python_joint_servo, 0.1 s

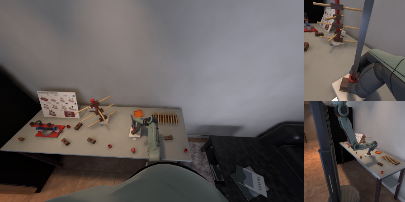R joints -24 15 76 41 -70 -28, 490 372 87, -37 27 -89, 58 81 1, 23, tips 19 34 148, 31 75 150, 8 77 150, -14 52 67. Torso joints 766. Base. Head 23 46. Camera 105 32 968, 64 27 -72, 39 -92 0
arm.servo_j([-0.427, 0.255, 1.323, 0.722, -1.223, -0.494])
arm.gripper.move(0.023)
arm.move_thumb(0.019, 0.034, 0.148)
arm.move_index(0.031, 0.075, 0.150)
arm.move_middle(0.008, 0.077, 0.150)
arm.move_ring(-0.014, 0.052, 0.067)
torso.move(0.766)
base.move(0.000, 0.000, 0.000)
head.move(0.401, 0.800)

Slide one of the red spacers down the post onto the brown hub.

arm.servo_j([-0.429, 0.252, 1.301, 0.726, -1.198, -0.512])
arm.gripper.move(0.024)
arm.move_thumb(0.019, 0.033, 0.148)
arm.move_index(0.031, 0.076, 0.150)
arm.move_middle(0.008, 0.078, 0.150)
